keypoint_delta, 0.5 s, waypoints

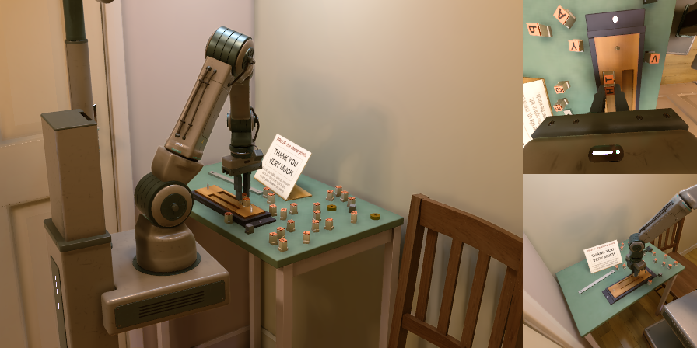R -57 792 2005, 0 100 -1, -80 0 -60, 15. Base. Camera 843, 0 34 94, 100 0 0

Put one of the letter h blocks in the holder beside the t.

R502507499496500497503501502 B500500500
